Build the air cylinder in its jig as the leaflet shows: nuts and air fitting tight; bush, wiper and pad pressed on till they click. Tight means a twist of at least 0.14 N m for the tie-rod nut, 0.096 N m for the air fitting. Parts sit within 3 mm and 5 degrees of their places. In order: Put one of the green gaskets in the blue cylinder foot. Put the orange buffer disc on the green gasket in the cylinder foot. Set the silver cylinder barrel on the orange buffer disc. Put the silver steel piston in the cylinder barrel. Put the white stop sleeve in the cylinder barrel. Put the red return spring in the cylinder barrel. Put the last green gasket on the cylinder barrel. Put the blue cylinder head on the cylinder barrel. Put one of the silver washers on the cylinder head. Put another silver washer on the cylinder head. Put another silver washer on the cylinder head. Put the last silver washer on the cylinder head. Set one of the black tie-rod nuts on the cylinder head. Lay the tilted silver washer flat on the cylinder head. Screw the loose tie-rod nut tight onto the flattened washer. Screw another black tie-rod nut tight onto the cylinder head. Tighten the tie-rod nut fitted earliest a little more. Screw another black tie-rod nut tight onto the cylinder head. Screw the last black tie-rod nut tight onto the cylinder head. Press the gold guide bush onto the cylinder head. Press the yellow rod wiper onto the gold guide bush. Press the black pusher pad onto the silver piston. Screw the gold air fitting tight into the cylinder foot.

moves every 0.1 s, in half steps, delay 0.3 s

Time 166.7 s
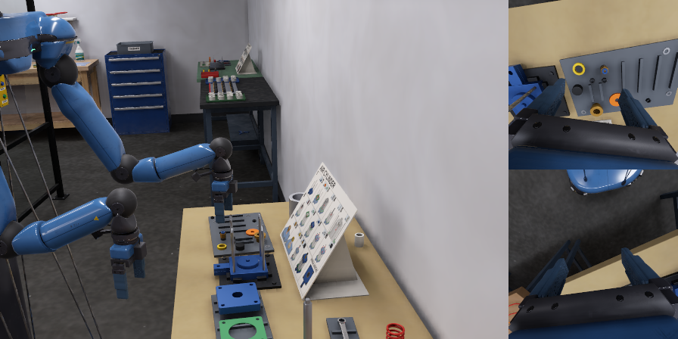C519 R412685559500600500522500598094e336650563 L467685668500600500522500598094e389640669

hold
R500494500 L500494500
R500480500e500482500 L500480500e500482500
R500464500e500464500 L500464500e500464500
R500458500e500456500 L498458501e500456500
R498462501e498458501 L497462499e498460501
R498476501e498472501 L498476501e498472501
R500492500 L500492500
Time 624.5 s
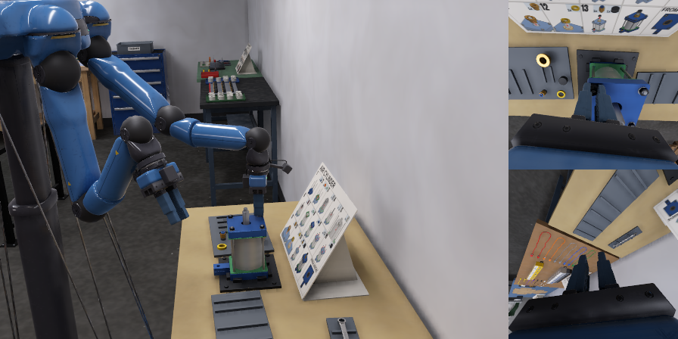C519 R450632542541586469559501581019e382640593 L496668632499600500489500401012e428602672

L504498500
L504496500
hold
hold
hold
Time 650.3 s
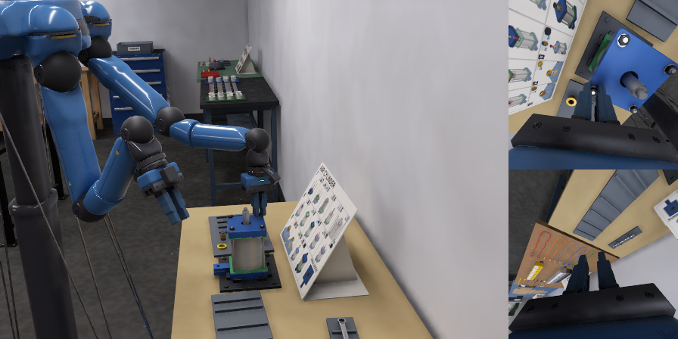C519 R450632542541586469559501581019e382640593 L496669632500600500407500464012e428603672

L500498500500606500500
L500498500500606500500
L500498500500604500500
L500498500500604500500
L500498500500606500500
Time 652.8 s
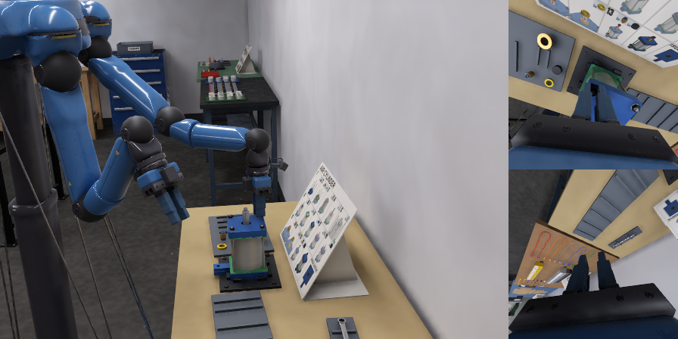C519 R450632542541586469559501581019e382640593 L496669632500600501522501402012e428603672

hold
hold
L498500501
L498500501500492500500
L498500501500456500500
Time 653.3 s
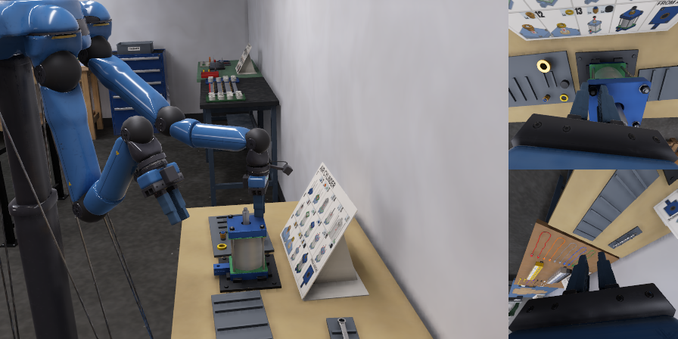C519 R450632542541586469559501581019e382640593 L496669632500600500485500401019e428602672

L500500500500416500500
L500500500500398500500
L500500500500396500500
L498500501500394500500
L498500501500394500500
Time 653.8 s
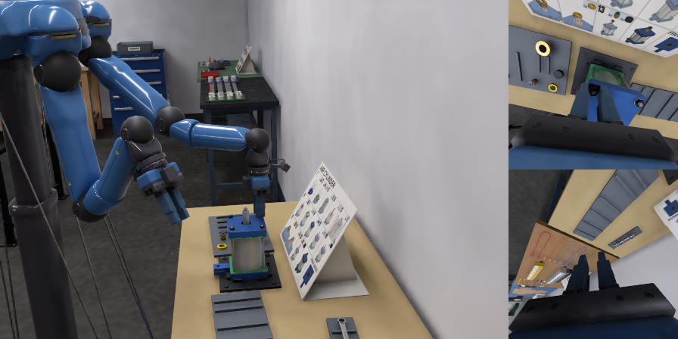C519 R450632542541586469559501581019e382640593 L496669632500600500528500404019e428603672

L500498500500394500500
L500498500502394499500
L500498500502396499500
L500500500500396500500
L500500500500394500500
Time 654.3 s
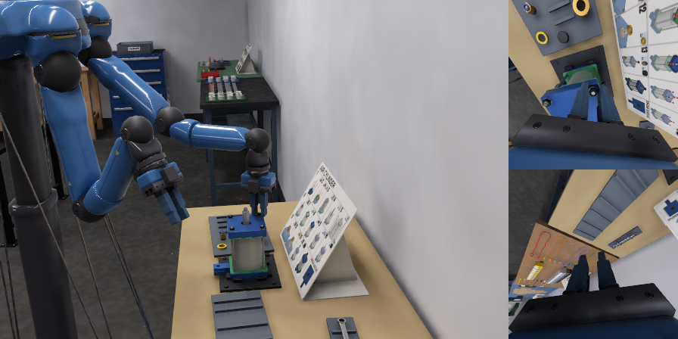C519 R450632542541586469559501581019e382640593 L496669632500600500596500473019e428603672

L500500500500394500500
L500500500500394500500
L498498501500394500500
L498498501500394500500
L500500500500396500500
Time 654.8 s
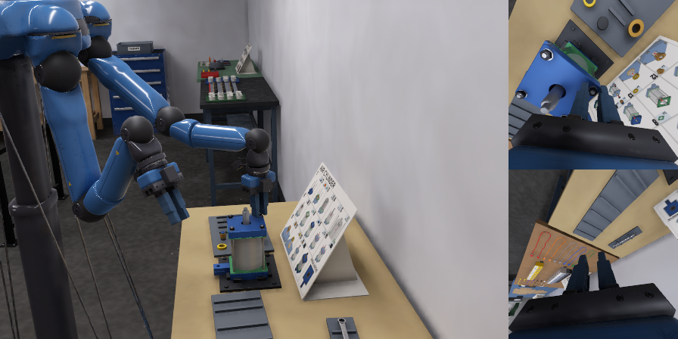C519 R450632542541586469559501581019e382640593 L496669632500600500575500566019e428603672

L500500500500396500500
L500500500500394500500
L500500500499394498500
L500498500499394498500
L498498501500394500500
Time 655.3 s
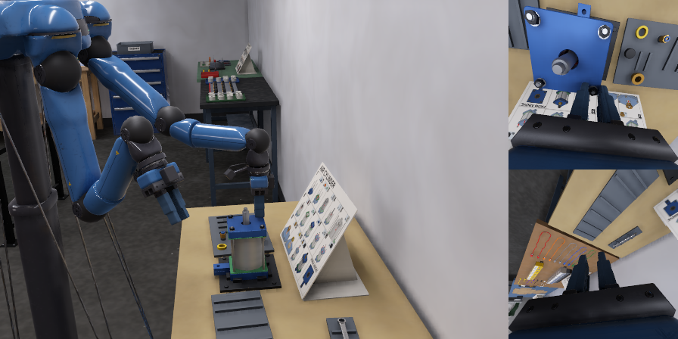C519 R450632542541586469559501581019e382640593 L496669632500600501484499599019e428602672

L500498500500396500500
L500500500500396500500
L499500498500394500500
L500500500500394500500
L498500501500402500500
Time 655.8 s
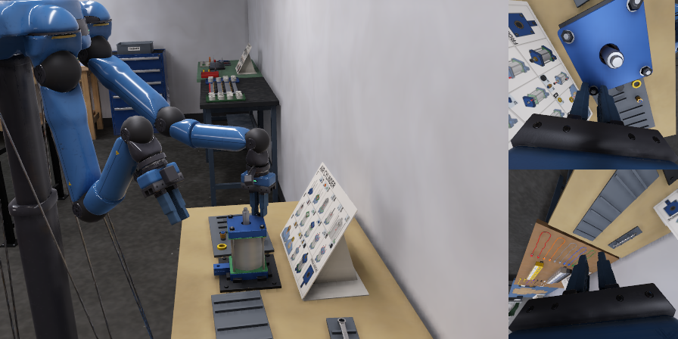C519 R450632542541586469559501581019e382640593 L496669632500600500408500539019e428603672

L498500501500440500500
L500500500500480500500
L500498500
hold
L500500500500500500500
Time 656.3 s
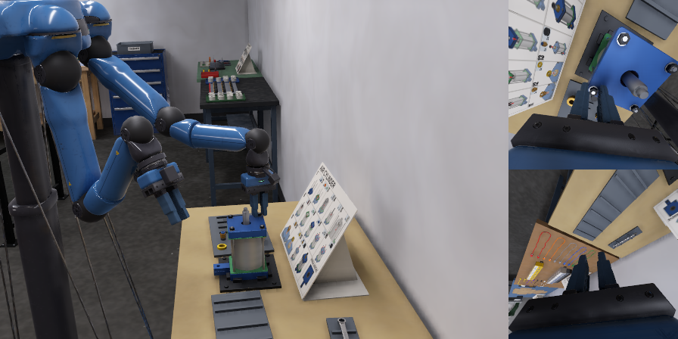C519 R450632542541586469559501581019e382640593 L496669632500600500407500464019e428603672

hold
hold
L498498501500500500489
hold
L500500500
hold
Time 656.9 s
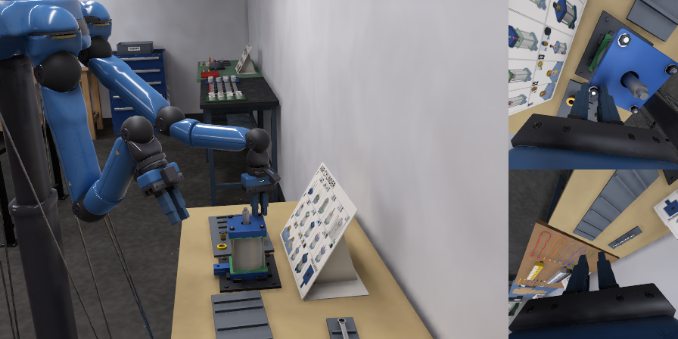C519 R450632542541586469559501581019e382640593 L496669632500600500407500463019e428603672

hold
L500500500
L500500500500508500500
L500500500500544500500
L500500500500584500500
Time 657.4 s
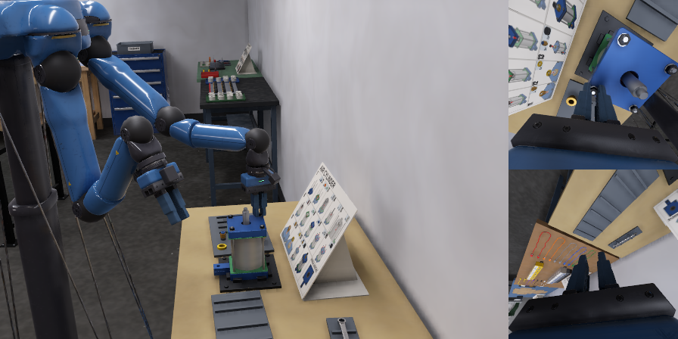C519 R450632542541586469559501581019e382640593 L496669632500600500407500463012e428603672

L500500500500602500500
L500500500500606500500
L500500500500606500500
L500500500500604500500
L500500500500604500500
